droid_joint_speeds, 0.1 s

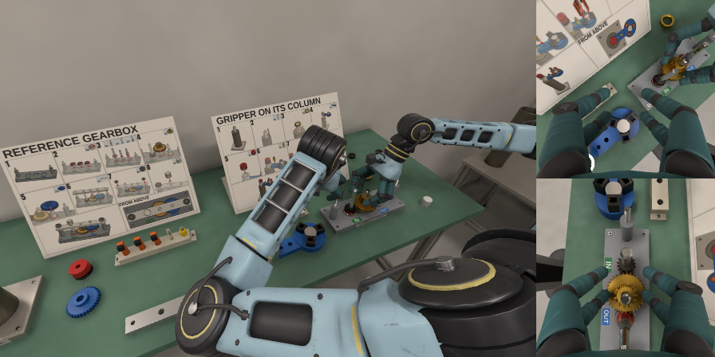R joints 60 40 -72 106 -97 69 -122, 439 -29 74, -1 48 -88, 100 2 0, 44, tips 19 -30 131, 19 30 131, -19 31 131, -19 -30 131. L joints 40 47 -40 129 -122 87 -70, 451 119 149, 37 -32 -87, -65 -76 1, 39, tips 19 28 131, 19 -28 131, -19 -28 131, -19 28 131. Torso joints 656. Base. Camera 71 406 588, 70 -27 -66, -38 -93 -3

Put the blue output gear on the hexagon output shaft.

[0.20, 0.05, 0.14, 0.17, 0.14, 0.22, 0.25, 0.60, 0.000, 0.000, 0.000, 0.000, 0.000, 0.000, 0.000, 0.000, 0.000, 0.000, 0.000, 0.000, -0.28, 0.41, 0.24, 0.18, -0.05, -0.11, 0.34, 0.59, 0.000, 0.049, 0.000, 0.000, -0.049, 0.001, 0.000, -0.047, -0.008, 0.000, 0.049, 0.001, 0.001, 0.000, 0.000, 0.00]
